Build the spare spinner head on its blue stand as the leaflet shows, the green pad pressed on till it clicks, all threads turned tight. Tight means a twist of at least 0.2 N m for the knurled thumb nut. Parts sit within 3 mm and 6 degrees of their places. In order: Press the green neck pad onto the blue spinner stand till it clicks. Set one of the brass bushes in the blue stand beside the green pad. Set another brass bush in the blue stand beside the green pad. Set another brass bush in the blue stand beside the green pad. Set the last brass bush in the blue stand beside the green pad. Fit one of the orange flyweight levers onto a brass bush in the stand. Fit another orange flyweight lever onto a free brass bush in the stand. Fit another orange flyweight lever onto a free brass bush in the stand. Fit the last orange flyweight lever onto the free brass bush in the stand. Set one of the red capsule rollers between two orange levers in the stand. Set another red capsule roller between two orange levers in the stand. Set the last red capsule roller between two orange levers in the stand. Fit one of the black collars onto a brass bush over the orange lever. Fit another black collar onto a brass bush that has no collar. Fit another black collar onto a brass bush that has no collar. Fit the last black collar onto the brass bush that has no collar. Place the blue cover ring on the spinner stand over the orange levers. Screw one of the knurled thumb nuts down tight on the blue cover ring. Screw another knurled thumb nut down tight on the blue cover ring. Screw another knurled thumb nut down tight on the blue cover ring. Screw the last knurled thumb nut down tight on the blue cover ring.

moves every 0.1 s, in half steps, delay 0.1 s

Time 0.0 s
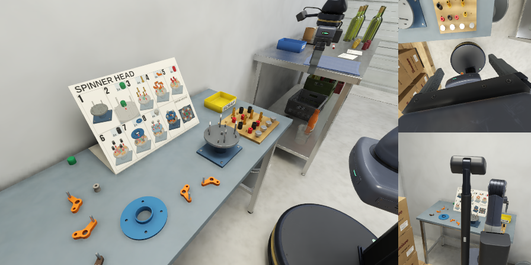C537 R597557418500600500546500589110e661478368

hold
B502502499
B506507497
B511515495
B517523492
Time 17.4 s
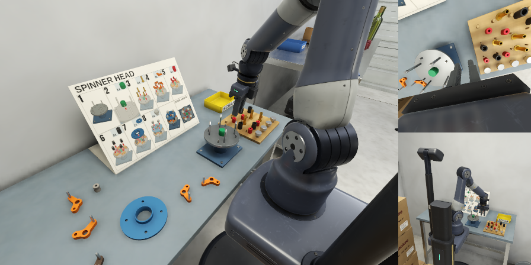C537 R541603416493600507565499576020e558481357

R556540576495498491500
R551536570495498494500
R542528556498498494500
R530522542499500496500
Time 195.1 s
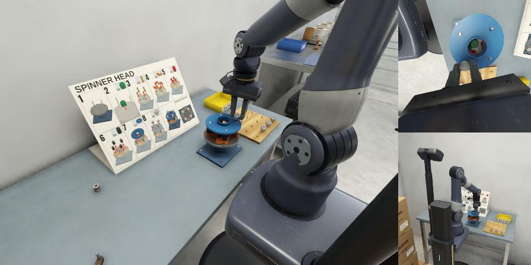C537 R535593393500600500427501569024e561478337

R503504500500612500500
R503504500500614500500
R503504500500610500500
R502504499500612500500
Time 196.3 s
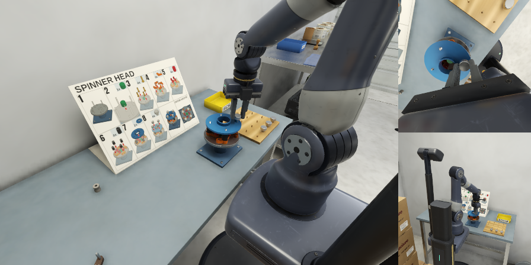C537 R534593392500600500600500491024e562478336

R501504502499610498500
R501504502500612500500
R501504502502610499500
R501504502502610499500
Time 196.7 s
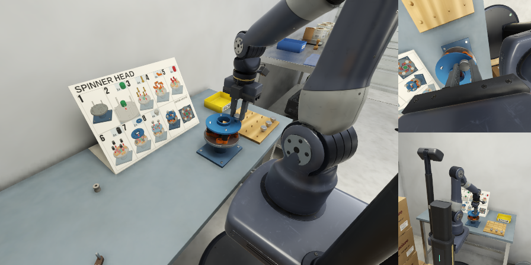C537 R534593393500600500561500421024e561478336

R501504502500610500500
R501504502500612500500
R501502502500612500500
R501500502500612500500
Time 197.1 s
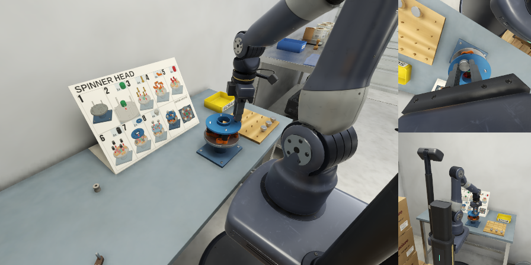C537 R534593393500600500485500401024e561478337

R501500502500612500500
R501498502500606500500
R501498502500566500500
hold
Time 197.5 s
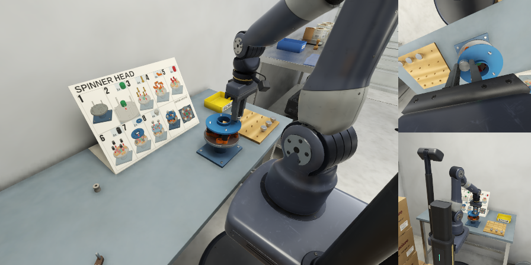C537 R534593393500600500425500434024e561478337

hold
R501498502500500500500
hold
R500496500
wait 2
R501498502500450500511
R503502500500402500500
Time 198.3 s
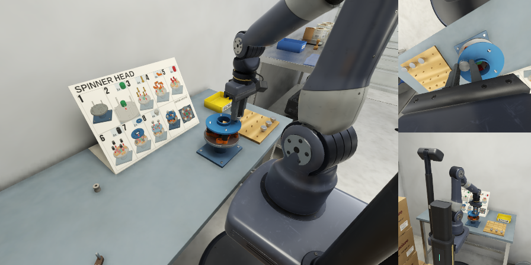C537 R534593393501600500427500431024e561478337

R502502499500384500500
R502502499500380500500
R500500500500380500500
R500500500500382500500
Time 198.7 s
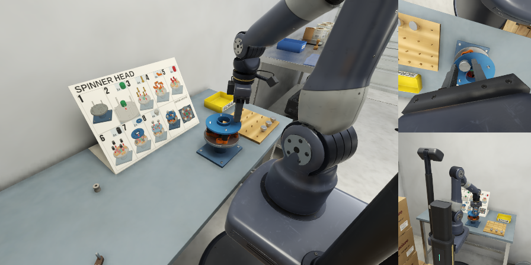C537 R534594393500600500506500400035e561478337

R500500500500382500500
R502500499499382498500
R502500499499380498500
R500500500500380500500
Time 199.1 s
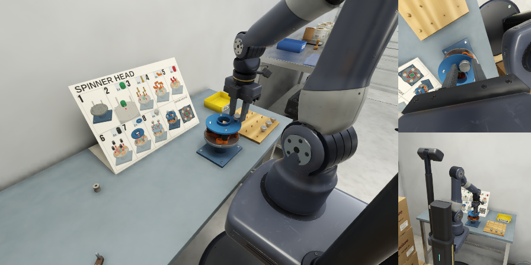C537 R534594393501600500580499440035e561478337

R501500502498380501500
R501498502500380500500
R500500500500382500500
R502500499500382500500
